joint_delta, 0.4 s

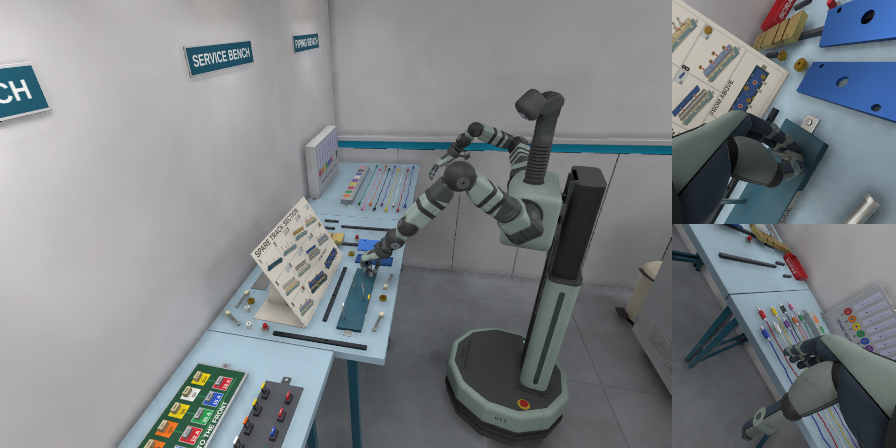R joints 156 82 50 110 74 -14 -83, 437 -375 149, 0 -1 -100, 90 43 -1, 81, tips 13 -10 103, 18 89 104, 3 90 105, -11 90 102. L joints 140 21 -14 104 -12 1 -28, 545 341 28, 0 -1 -100, -100 8 0, 9, tips 12 -28 105, 20 -48 106, 5 -51 105, -9 -36 47. Torso joints 671. Base. Camera 148 1378 842, 40 -78 -48, -90 -43 -6

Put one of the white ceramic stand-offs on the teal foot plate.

R500499500500500500501500 L500501500499500499500503t500502500i500498500m500499500r500500501
